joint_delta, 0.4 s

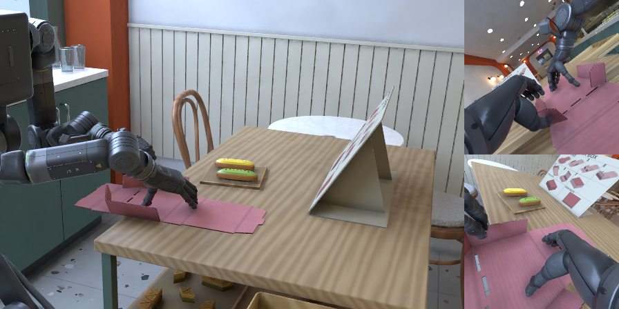R joints 47 12 -38 66 61 -62 -11, 565 -9 876, -16 30 -94, 76 65 8, 96, tips 15 -15 121, 21 106 124, 4 107 125, -13 108 121, -28 103 103. L joints -5 8 -28 122 -26 -41 29, 444 61 917, 63 -12 -77, -75 14 -64, 50, tips 14 -14 124, 21 -79 125, 4 -79 125, -12 -80 122, -27 -82 109. Torso joints 344. Base. Camera 1140 -1173 1443, -31 89 -32, 94 34 4

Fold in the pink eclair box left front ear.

R498497498489500497501500t502499500i500500500m499499500r497500500l500502499 L615553451429506470598499t502500501i500500500r500500500l500500500 B500500500
